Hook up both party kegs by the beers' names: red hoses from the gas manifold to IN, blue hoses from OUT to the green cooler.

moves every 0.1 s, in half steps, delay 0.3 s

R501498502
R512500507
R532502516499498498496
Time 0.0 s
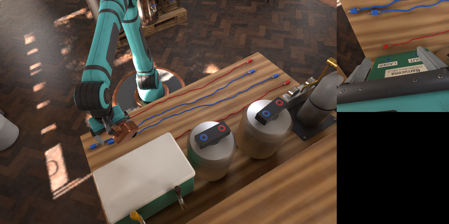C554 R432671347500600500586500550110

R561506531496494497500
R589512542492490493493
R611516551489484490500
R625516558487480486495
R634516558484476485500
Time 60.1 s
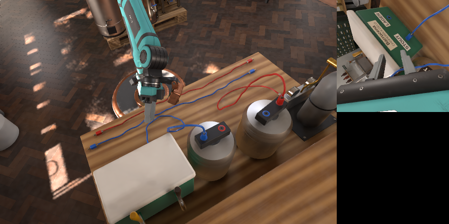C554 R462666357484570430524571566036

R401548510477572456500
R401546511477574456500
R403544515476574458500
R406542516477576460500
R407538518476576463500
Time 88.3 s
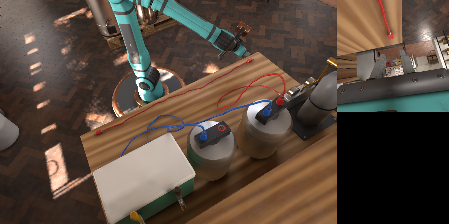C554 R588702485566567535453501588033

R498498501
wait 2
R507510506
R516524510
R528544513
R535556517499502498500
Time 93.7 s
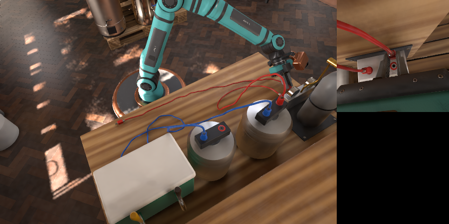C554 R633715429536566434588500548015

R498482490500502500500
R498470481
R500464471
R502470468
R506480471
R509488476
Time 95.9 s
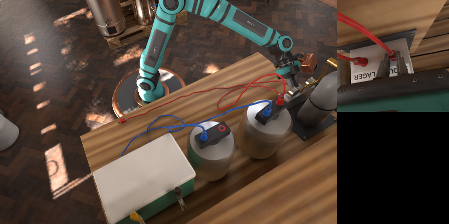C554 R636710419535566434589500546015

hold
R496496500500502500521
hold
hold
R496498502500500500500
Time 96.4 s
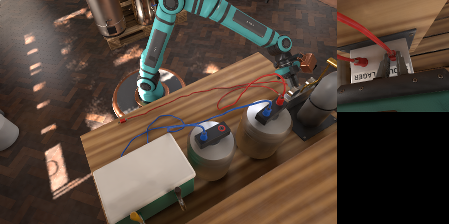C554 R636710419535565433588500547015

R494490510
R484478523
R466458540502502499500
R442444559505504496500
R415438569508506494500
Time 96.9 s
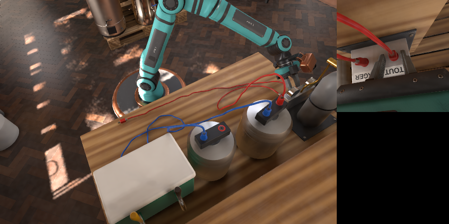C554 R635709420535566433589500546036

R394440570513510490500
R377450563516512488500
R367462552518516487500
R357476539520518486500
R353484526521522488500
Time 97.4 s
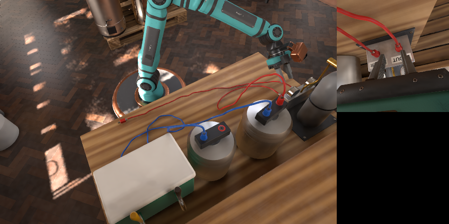C554 R623700431535567434590495544036

R348492510519524489500
R347496500516526492500
R345500490514528493500
R346502483514530496500
R347506477512530497500
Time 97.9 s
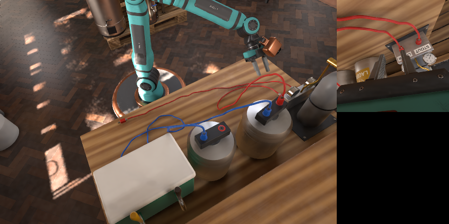C554 R592695438533572439594481528036

R348508473510532498500
R348508468508532498500
R349508466506532499500
R348510464505532502500
R349510461505532502500
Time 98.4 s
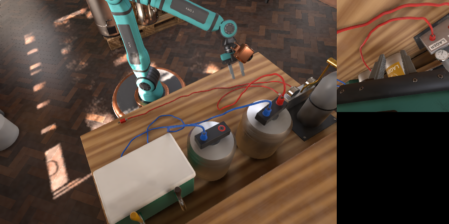C554 R561696434524576440597475507036

R348510459504534503500
R348508459503534501500
R349508461504534503500
R349506461502536504500
R348504464503536505500
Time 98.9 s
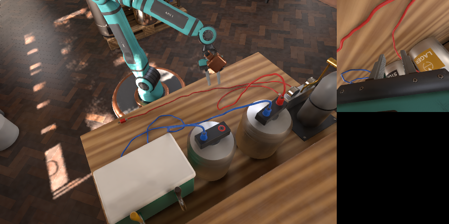C554 R531699426510579440596475484036

R348502464503538507500
R346500465504540509500
R347496467502540510500
R345492467503542512500
R344490470502544514500
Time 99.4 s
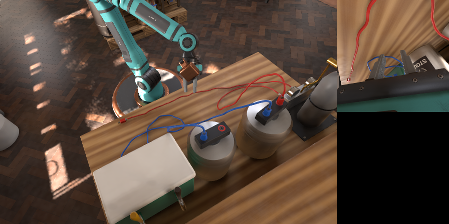C554 R500700418494581441589478460036

R345488472504546518500
R344484475503546521500
R345482476502546523500
R346482474501546526500
R349490472501546526500
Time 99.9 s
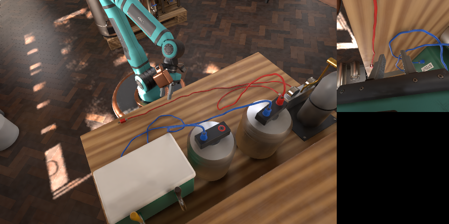C554 R469699412471581449575486435036

R352500468499544527500
R367514468499536525500
R391528467497528521500
R420534472498518514500
R449532476
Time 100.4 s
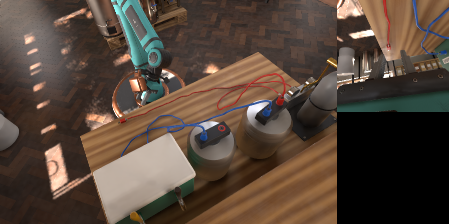C554 R439698406445575463553497415036

R470524483498504505500
hold
hold
hold
hold
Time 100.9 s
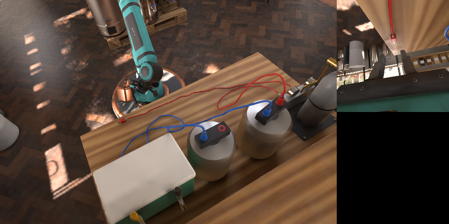C554 R425704401436570469544500410036

R493512494500502500497
R483526488500504500500
R474544482500506500500
R467556478500506500500
R468558480
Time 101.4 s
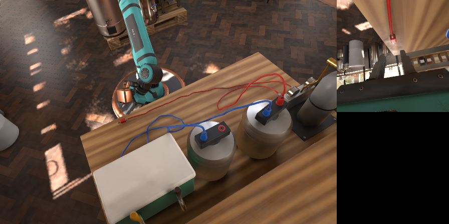C554 R425706400435569469543500410033

R472556482500504500500
R480544490
R486532493
R492516497
hold
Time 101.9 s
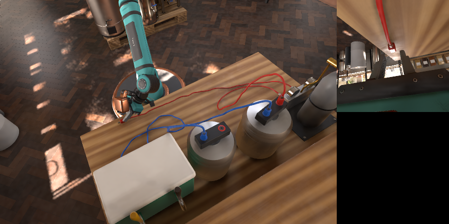C554 R419717396434569471540500408033

hold
hold
R499498503500500500466
hold
hold
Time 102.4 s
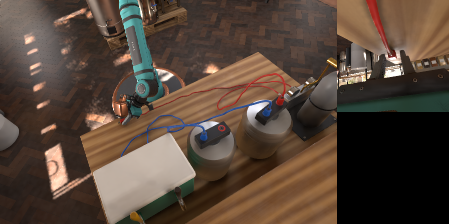C554 R417720395434569472540500408033

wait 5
R501500502
hold
hold
R504478503499500498500
R508454503497500495500
R525422497493504486500
R544402490489506477500
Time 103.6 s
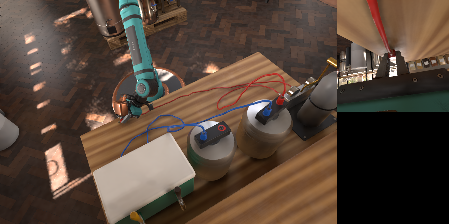C554 R417720395434569472540500408015

R568402479485510467500
R583412469483512459500
R593430462483514455500
R596442461484514452500
R601448461484514452500
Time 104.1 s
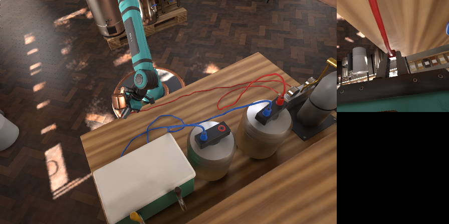C554 R425704393442576469535489407015

R603448460484516452500
R605444461486518451500
R609442464487518453500
R612436466488520452500
R615430467490520451500
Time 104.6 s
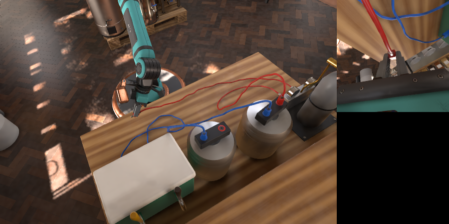C554 R445693385466587465519470406015

R619424470490522451500
R622420473493522452500
R626416476494522454500
R628414475496522453500
R627412473497524453500
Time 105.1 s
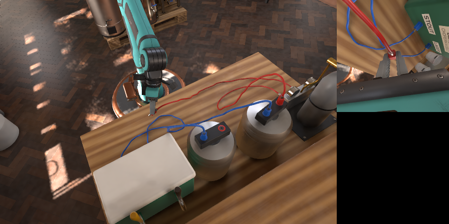C554 R466681379487592462496461408015

R625410469497524453500
R621412460499526452500
R619414452500526453500
R613418440500526453500
R607422427500526453500
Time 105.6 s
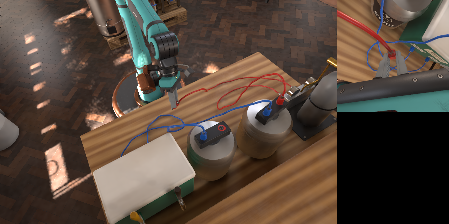C554 R494662373512590459466465413015

R597428412498526454500
R590434400498528454500
R584448392498528454500
R576464391499526456500
R563490404500522462500
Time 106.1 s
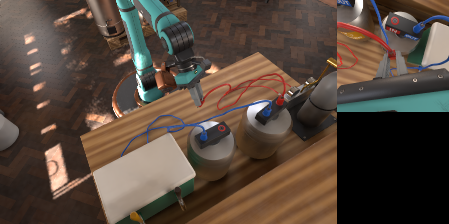C554 R514647361530584456444478420015

R548514424501516469500
R530530450499510480500
R515532475499506489500
R505522491
hold
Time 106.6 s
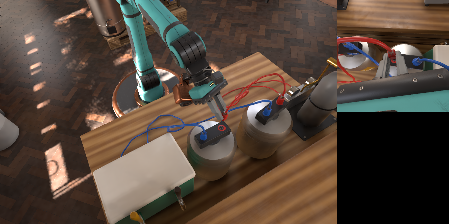C554 R530642340545573449427498432015

hold
hold
hold
hold
R492506515
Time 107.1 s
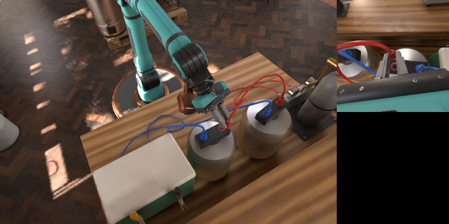C554 R532646337546572448426499433015

R486514527501500497500
R484522532
R487526528
R491528518
R495526509
R498524505
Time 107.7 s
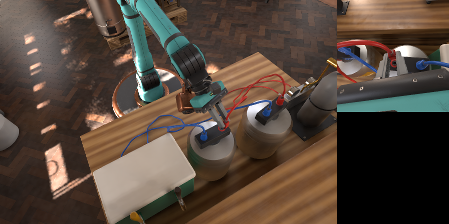C554 R530649341547572448426500433015

R499524503
R500528500
R502536499
R504540498
R503544496
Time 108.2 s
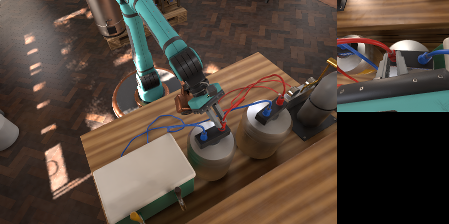C554 R529653342547571448426500433015

R505544496
R505544496
hold
hold
R504522498
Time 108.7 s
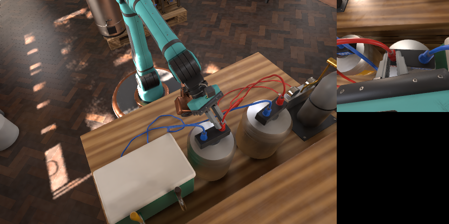C554 R529656342549569447426500433015

R502508499
R500500500
R501494502
R499492503
hold
R499492503
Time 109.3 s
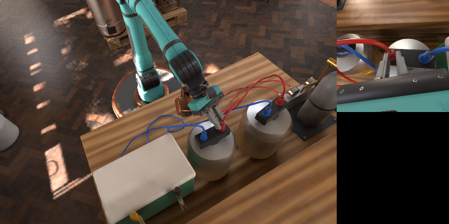C554 R529656342547571448426500433015

hold
hold
R499492503497500499521
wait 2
R499498503500500500500
R494492507
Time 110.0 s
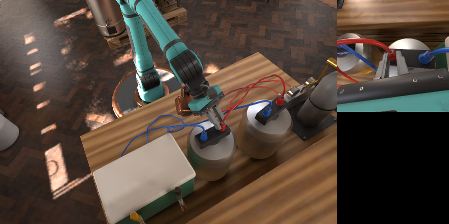C554 R529655342547572448426500433037

R484476518
R468454540500500500504
R453436564
R440430588500500500512
R435434606
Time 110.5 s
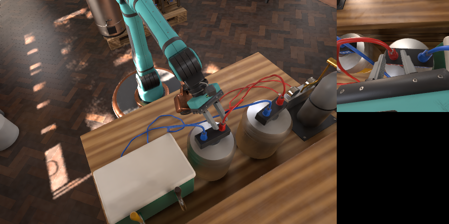C554 R528653344547572448426500433036

R432444619500500500513
R434452627
R435458628500500500513
R437462628
R441464619500500500508
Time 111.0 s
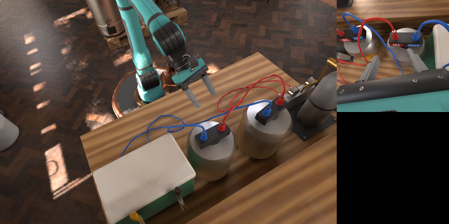C554 R514640365547571448426500433066

R450468604
R459474581501500502503
R470482558
R480488538
hold
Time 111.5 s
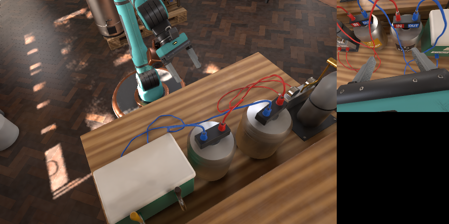C554 R503633388547571448426500433090

hold
hold
hold
hold
hold
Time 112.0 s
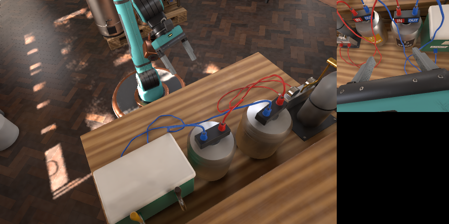C554 R501632392547572448426500433090

hold
hold
hold
hold
hold
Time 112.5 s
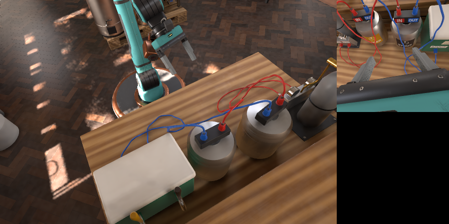C554 R501632392547572448426500433090

R499498503
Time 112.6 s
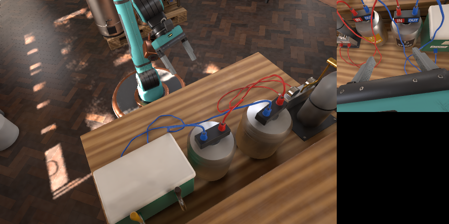C554 R501632392547572448426500433090

done
